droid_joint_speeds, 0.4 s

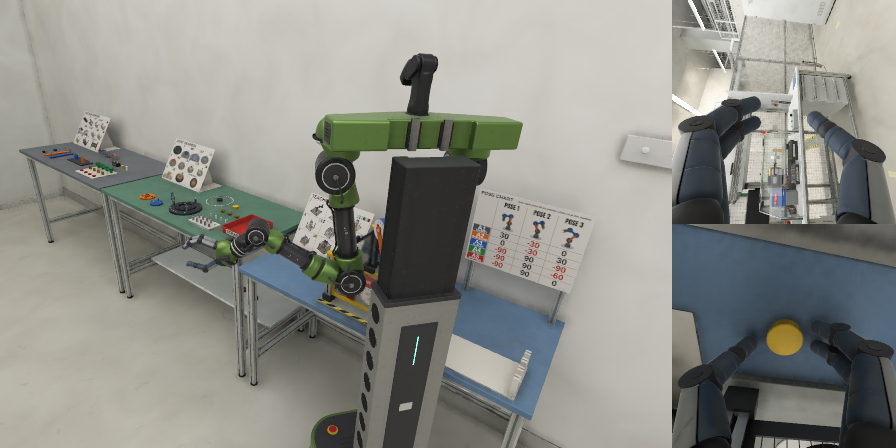R joints 12 29 43 43 -60 97, 642 -274 800, 0 1 -100, -61 -80 0, 56, tips 0 -37 145, 12 36 146, -12 36 146. L joints 77 -17 140 0 -77 0, 181 660 1175, 22 97 -7, -2 -7 -100, 49, tips 0 34 146, 12 -33 146, -12 -32 146. Torso joints 734. Base. Camera -1056 562 1842, 87 -27 -41, -27 -96 6

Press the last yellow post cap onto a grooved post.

[0.00, 0.01, -0.01, 0.00, 0.00, 0.00, 0.62, 0.000, 0.012, 0.000, 0.000, -0.014, -0.001, 0.000, -0.012, 0.000, 0.00, 0.00, 0.00, 0.00, 0.00, 0.00, 0.61, 0.000, 0.000, 0.000, 0.000, 0.000, 0.000, 0.000, 0.000, 0.000, 0.000, 0.000, 0.000, 0.000]
